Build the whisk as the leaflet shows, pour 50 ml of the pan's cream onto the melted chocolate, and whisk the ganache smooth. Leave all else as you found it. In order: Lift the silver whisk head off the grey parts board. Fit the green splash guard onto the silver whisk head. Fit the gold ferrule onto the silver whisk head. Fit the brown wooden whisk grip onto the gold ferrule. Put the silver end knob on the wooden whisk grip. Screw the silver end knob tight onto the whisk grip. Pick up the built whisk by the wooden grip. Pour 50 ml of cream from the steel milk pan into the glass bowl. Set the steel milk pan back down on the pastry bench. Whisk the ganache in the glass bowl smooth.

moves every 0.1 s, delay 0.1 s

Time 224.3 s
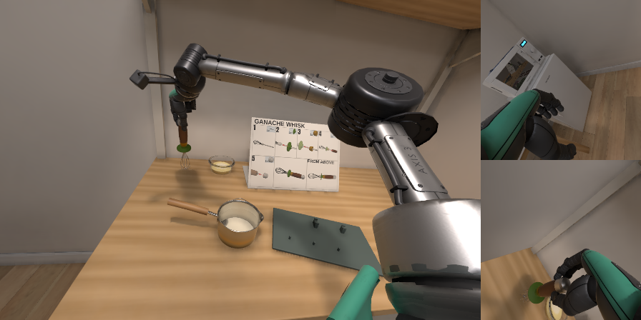C527 R465543388502596527448478582017t515530624i523561625m506562625r490543556l478542551e555509320 L361570196485599503577514438060t515491625i521416625m504415625r488415622l473413609e427589142 E462518

R532500540501504501500e507509504
R531500540501504501500e505509503
R531500540501503501500e502509504
R530499539501503501500e499507503
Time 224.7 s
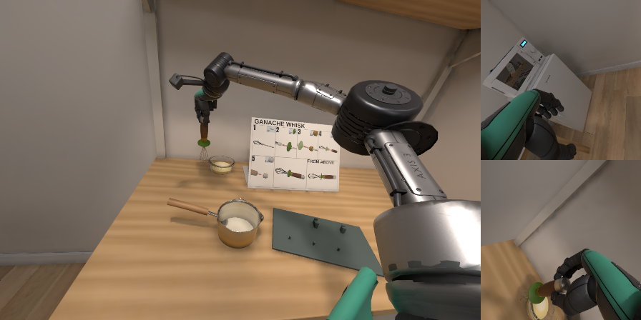C527 R478543405502596527453477585017t515530624i523561625m506562625r490543556l478542551e557513322 L361569196485599503577514438060t515491625i521416625m504415625r488415622l473413609e427588142 E462518

R529499537501503501500
R524500530500503500500
R517499521
R508499511501501500500
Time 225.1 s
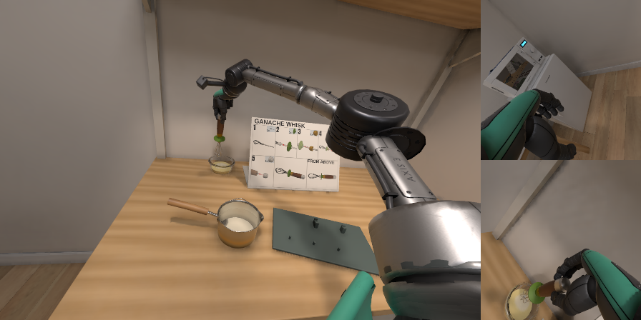C527 R490544420503596527456477587017t515530624i523561625m506562625r490543556l478542551e554516323 L361569196485599503577514438060t515491625i521416625m504415625r488415622l473413609e427588142 E462518

R503499503
hold
hold
hold
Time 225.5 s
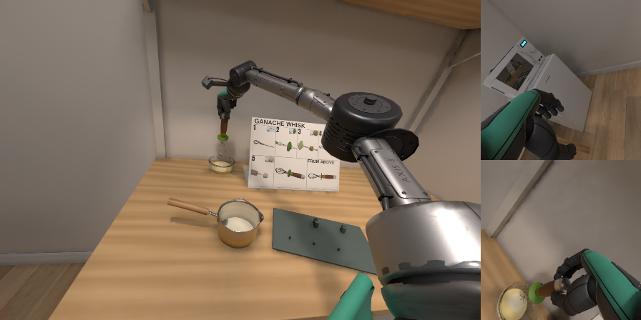C527 R491544422503596528457476587017t515530624i523561625m506562625r490543556l478542551e554517324 L361569196485599503577514438060t515491625i521416625m504415625r488415622l473413609e427588142 E462518

hold
R500499500
R499499500
hold
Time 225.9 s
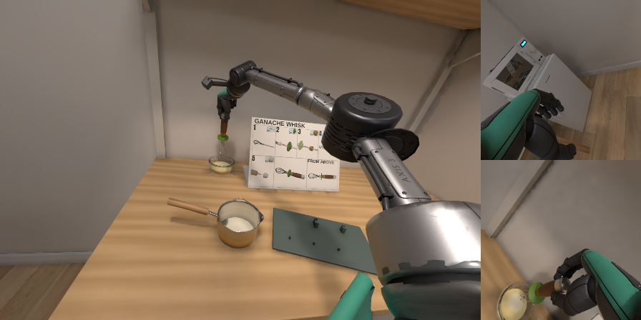C527 R491544422503596528457476587017t515530624i523561625m506562625r490543556l478542551e554517324 L361569196485599503577514438060t515491625i521416625m504415625r488415622l473413609e427588142 E462518

hold
hold
R500504500
R500510500
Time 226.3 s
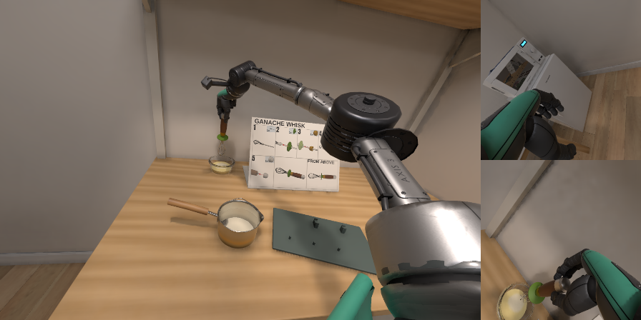C527 R491544422503596528457476587017t515530624i523561625m506562625r490543556l478542551e554517324 L361569196485599503577514438060t515491625i521416625m504415625r488415622l473413609e427588142 E462518

R500517501499500499500
R501521501
R500523501500501499500
R500521501500501499500
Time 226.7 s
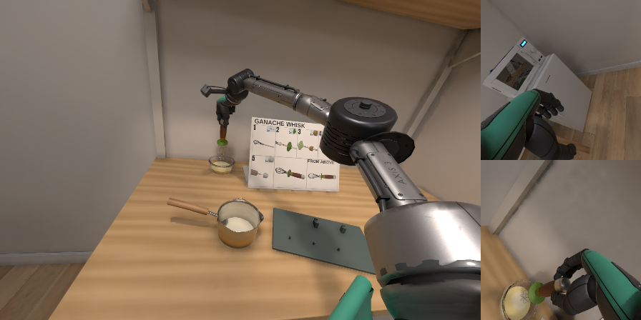C527 R491552423504596527457478587017t515530624i523561625m506562625r490543556l478542551e555520325 L361569196485599503577514438060t515491625i521416625m504415625r488415622l473413609e427588142 E462518

R500517500499500499500
R500513499
R500508499
R501506500e499498500
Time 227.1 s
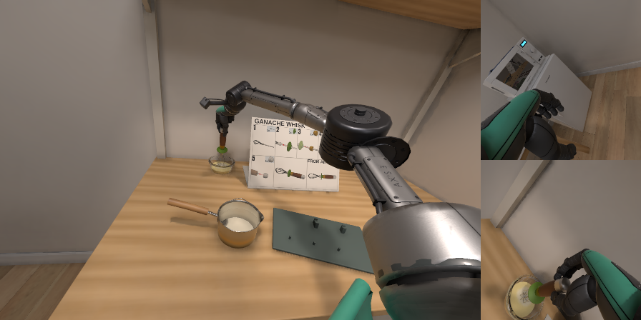C527 R491559423505596526457479588017t515530624i523561625m506562625r490543556l478542551e555522325 L361569196485599503577514438060t515491625i521416625m504415625r488415622l473413609e427588142 E462518

R500504500e500498499
R500502500
hold
hold
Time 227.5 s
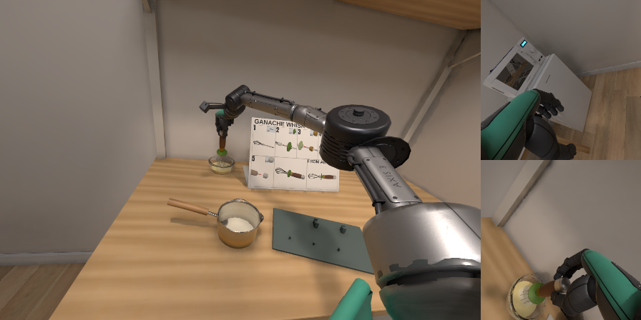C527 R491561423505596526457479588017t515530624i523561625m506562625r490543556l478542551e555522325 L361570196485599503577514438060t515491625i521416625m504415625r488415622l473413609e427589142 E462518

hold
hold
hold
hold
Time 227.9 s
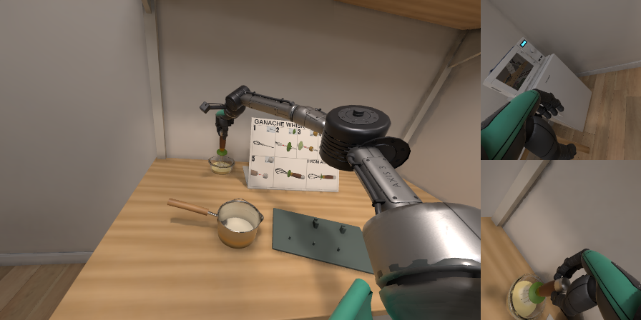C527 R491561423505596526457479588017t515530624i523561625m506562625r490543556l478542551e555522325 L361570196485599503577514438060t515491625i521416625m504415625r488415622l473413609e427589142 E462518

R500501500
hold
hold
hold
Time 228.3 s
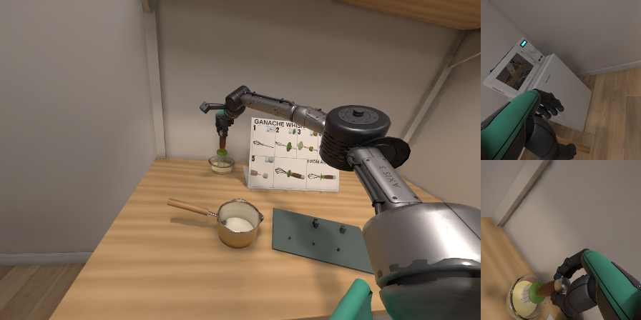C527 R491561423505596526457479588017t515530624i523561625m506562625r490543556l478542551e555522325 L361570196485599503577514438060t515491625i521416625m504415625r488415622l473413609e427589143 E462518

hold
R498500509
R494499514499500500500m501492497
R486500499
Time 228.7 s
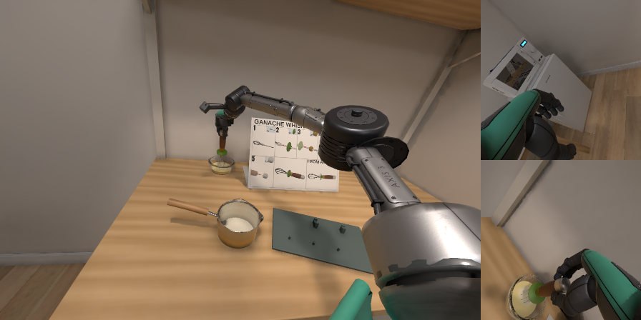C527 R490561425505597526457479588017t515530624i523561625m506562625r490543556l478542551e549523326 L361570196484599503577514438060t515491625i521416625m504415625r488415622l473413609e427589143 E462518

R485500481
R506499477
R528497484e537493495
R531499506
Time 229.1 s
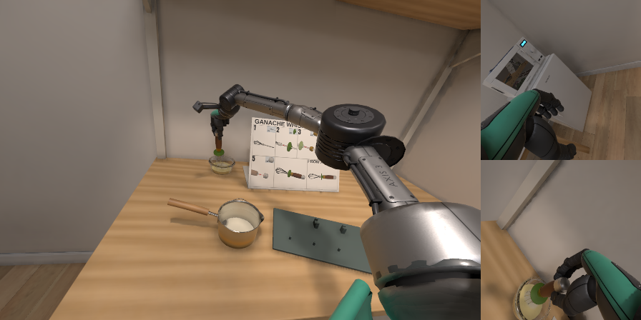C527 R490561419505597526457479588017t515529624i523561625m507563625r490543556l478542551e560521325 L361570196485599503577514438060t515491625i521416625m504415625r488415622l473413609e428589142 E462518

R519500527499500500500
R492501530
R471500518
R469500493t504521493
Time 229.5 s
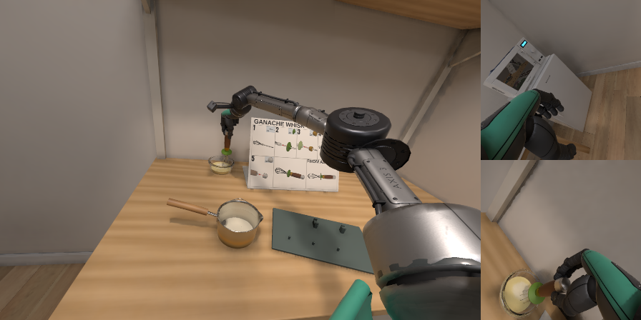C527 R492561428505597524457480588017t514530624i523561625m507563625r490543556l478542550e547524326 L361569196484599503577514438060t515491625i521416625m504415625r488415622l473413609e427589142 E462518

R482499473
R509497470e537485495
R530498481
R530500506
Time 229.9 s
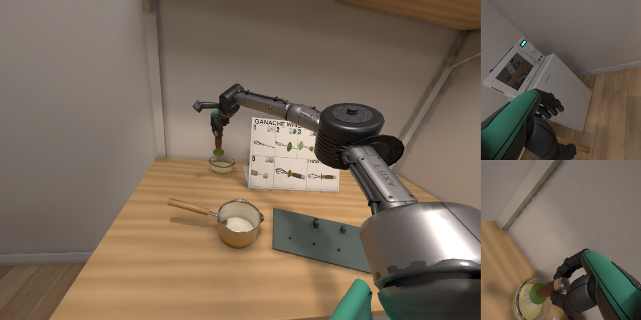C527 R490561419505597525457479588017t515529624i523561625m507562625r490543556l478542550e559520324 L361570196485599503577514438060t515491625i521416625m504415625r488415622l473413609e427589143 E462518

R517501528
R492501530
R472501518
R470500493
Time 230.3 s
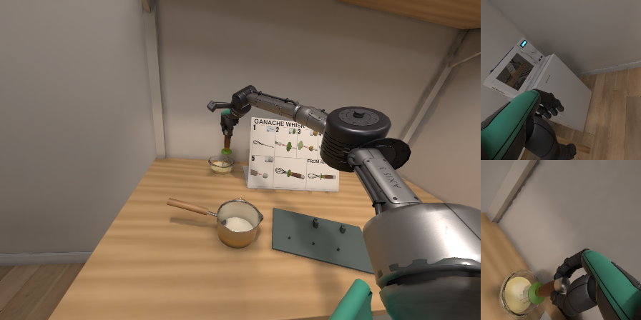C527 R492561428505597524457480588017t515529624i523561625m507562625r490543556l478542550e547524326 L361569196484599503577514438060t515491625i521416625m504415625r488415622l473413609e427589142 E462518

R482499472e514486496
R509497470
R529498481e543499496
R530501507e520509500
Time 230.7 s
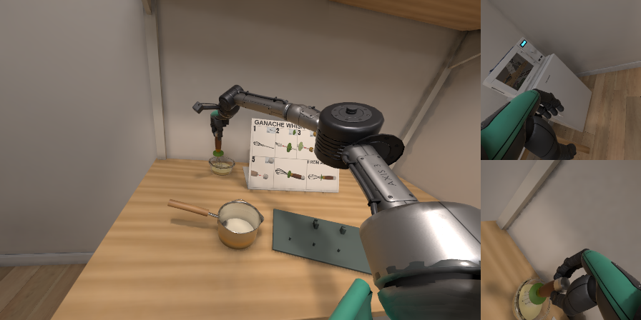C527 R489561419505597525457479588017t515529624i523562625m507562625r490543556l478542550e559521325 L361570196485599504577514438060t515491625i521416625m504415625r488415622l473413609e428589143 E462518

R517501529
R492500530
R472501518
R470501493
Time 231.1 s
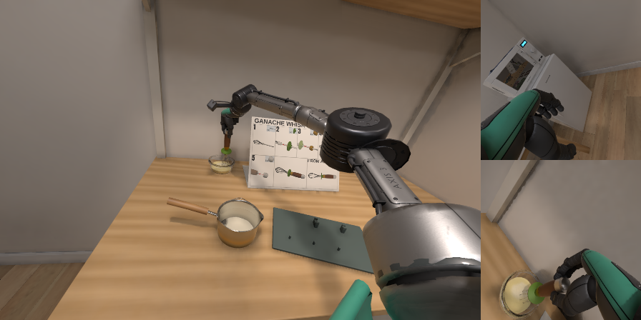C527 R493560428505597525457480588017t515529624i523562625m507562625r490543556l478542550e547524326 L361569196484599503577514438060t515491625i521416625m504415625r488415622l473413609e427588142 E462518

R482499472
R509498470e539487495
R529499481e543492493
R531500506
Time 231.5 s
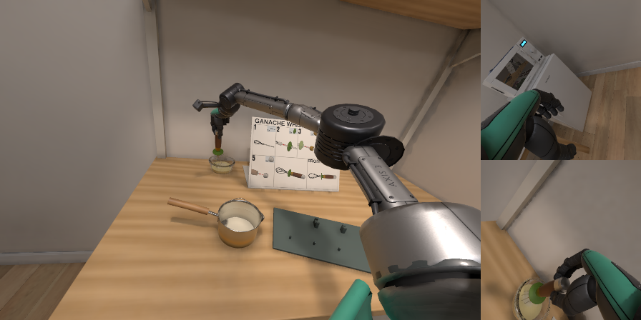C527 R490561419505597525457479588017t516529624i523562625m507562625r490543556l478542550e559521325 L361569196485599504577514438060t515491625i521416625m504415625r488415622l473413609e428588142 E462518

R518501528
R492501531
R471501518
R469500493
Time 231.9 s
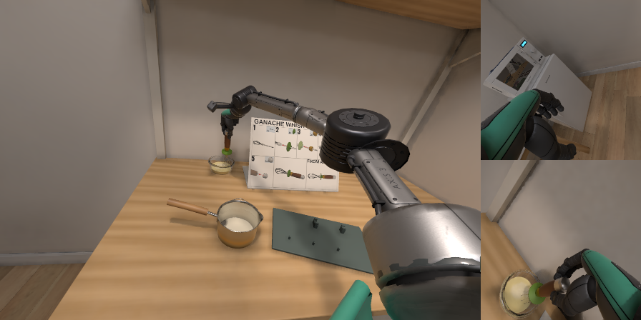C527 R493561428505597525457480588017t516529624i523562625m507562625r490543556l478542550e547525326 L361569196484599503577514438060t515491625i521416625m504415625r488415622l473413609e427589142 E462518

R482499472
R509498470e539486494
R529498481e541491494
R530500506e520502498
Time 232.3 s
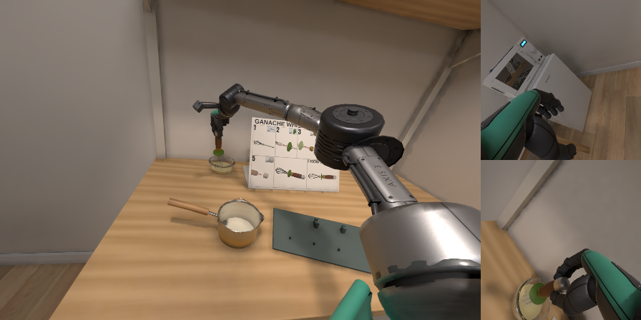C527 R490561419505597526457479588017t516529624i523562625m507562625r490543556l478542550e559520325 L361569196485599503577514438060t515491625i521416625m504415625r488415622l473413609e427589143 E462518

R518500528e489509504
R493501531e461509505
R471501518
R469500492
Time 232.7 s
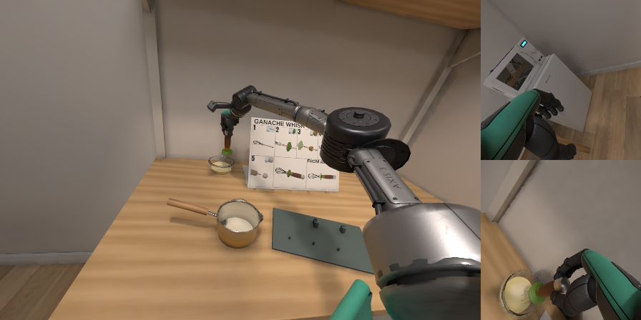C527 R493561428505597524457480588017t516529624i523562625m507562625r490543556l478542550e547524326 L361569196484599503577514438060t515491625i521416625m504415625r488415622l473413609e427589142 E462518

R482499472
R509497471
R529498482
R531500506
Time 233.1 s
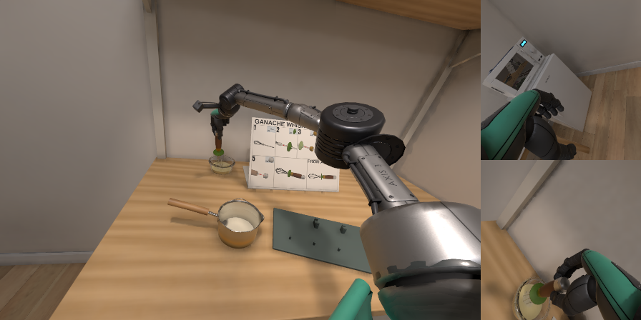C527 R490561419505597525457479588017t516529624i523562625m507562625r490543556l478542550e559521325 L361570196485599503577514438060t515491625i521416625m504415625r488415622l473413609e427589143 E462518

R518501527
R492501530
R471501518
R469500493e479495499
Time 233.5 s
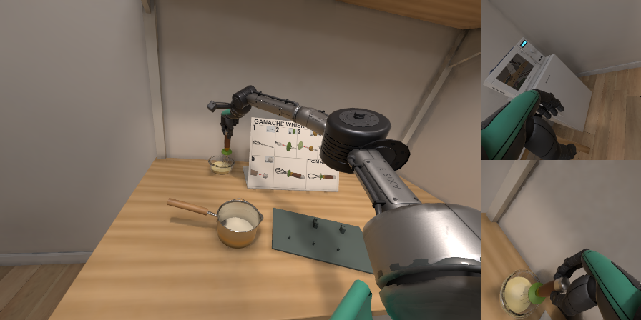C527 R492561428505597525457480588017t516529624i523562625m507562625r490543556l478542550e547525326 L361569196484599503577514438060t515491625i521416625m504415625r488415622l473413609e427589142 E462518

R482499472e514485496
R509498470
R530500481
R531499507
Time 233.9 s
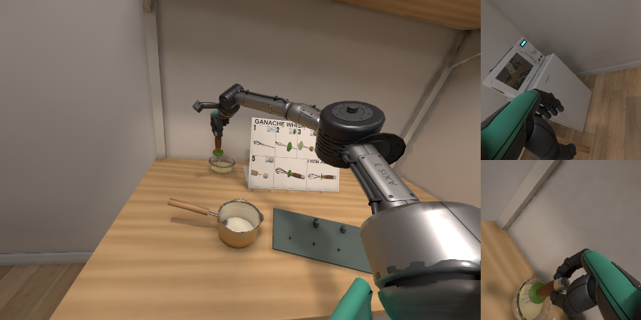C527 R490561419505597525457479588017t516529624i523562625m507562625r490543556l478542550e559520325 L361570196485599503577514438060t515491625i521416625m504415625r488415622l473413609e427589143 E462518

R518500528
R492501530
R471500518
R469500493
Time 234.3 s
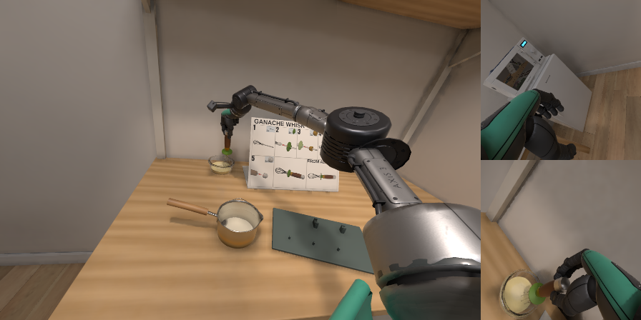C527 R493561428505597524457480588017t516529624i523562625m507562625r490543556l478542550e547524326 L361569196484599503577514438060t515491625i521416625m504415625r488415622l473413609e427589142 E462518

R481499472
R509498470
R530498481
R531500507
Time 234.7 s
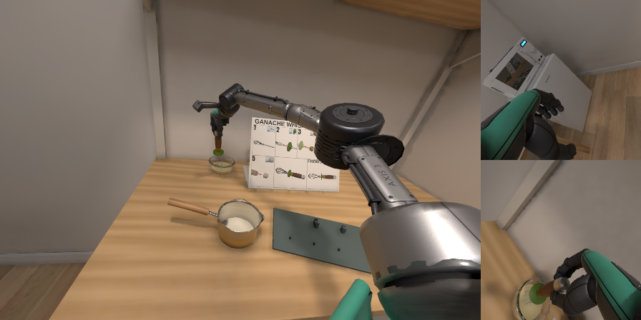C527 R490561419505597525457479588017t516529624i523562625m507562625r490543556l478542550e559521325 L361570196485599503577514438060t515491625i521416625m504415625r488415622l473413609e427589143 E462518

R518501528
R491500530
R471500518
R469500493
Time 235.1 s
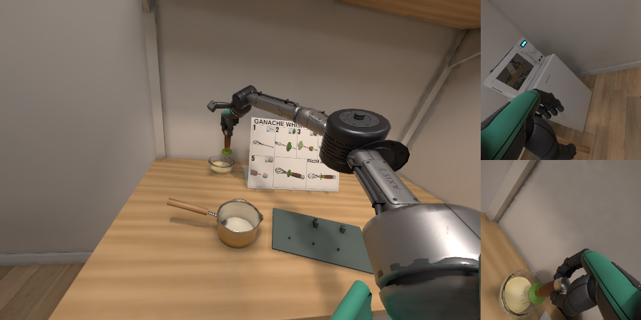C527 R492561428505597524457480588017t516529624i523562625m507562625r490543556l478542550e547525326 L361569196484599503577514438060t515491625i521416625m504415625r488415622l473413609e427589142 E462518

R482499472e515486496 Le500500500
R509498470
R529499481t502521493m499491496
R526500504
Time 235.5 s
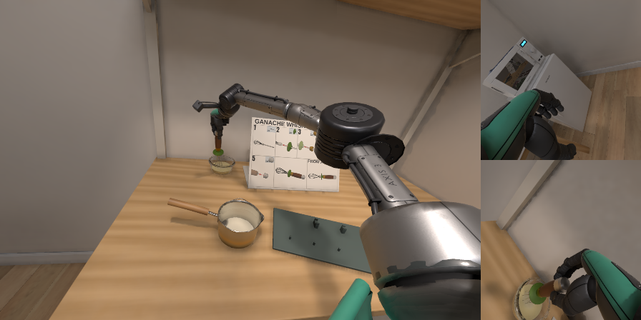C527 R490561419505597525457479588017t516529624i523562625m507562625r490543556l478542550e559521325 L361570196485599503577514438060t515491625i521416625m504415625r488415622l473413609e427589143 E462518

R512500523
R495501517
R486500502
R491500496
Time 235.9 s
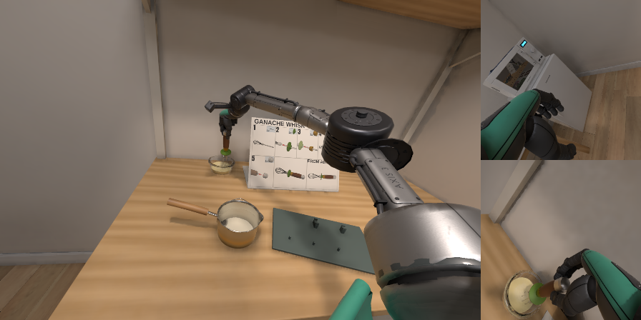C527 R493561424505597525457480588017t516529624i523562625m507562625r490543556l478542550e554522325 L361570196485599503577514438060t515491625i521416625m504415625r488415622l473413609e428589142 E462518

R498499498
hold
hold
hold
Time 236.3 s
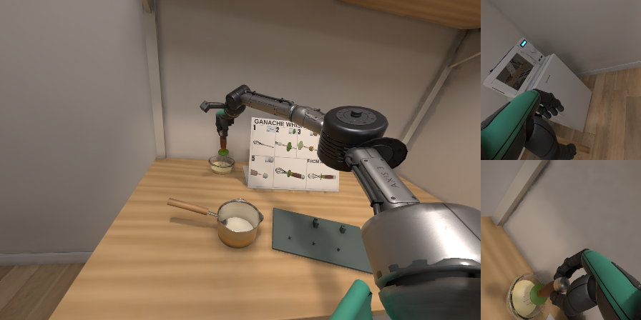C527 R491561423505597525457480588017t516529624i523561625m507562625r490543556l478542550e554522325 L361569196484599503577514438060t515491625i521416625m504415625r488415622l473413609e427589142 E462518

hold
hold
R500498500
hold
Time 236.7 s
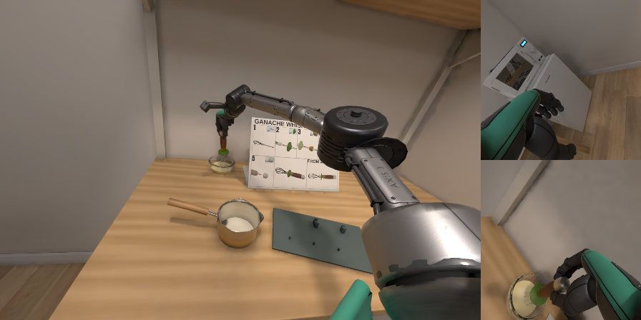C527 R491561423505597525457480588017t516529624i523561625m507562625r490543556l478542550e554522325 L361569196485599503577514438060t515491625i521416625m504415625r488415622l473413609e427589142 E462518

R499499499
hold
hold
hold
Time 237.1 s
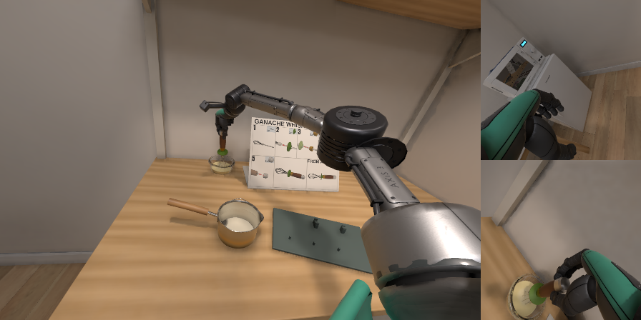C527 R491561423505597525457480588017t516529624i523561625m507562625r490543556l478542550e554522325 L361569196485599503577514438060t515491625i521416625m504415625r488415622l473413609e427589142 E462518

hold
R498500508499500502500t501521493i499488496
R495500514498499504500
R488500500499499503500
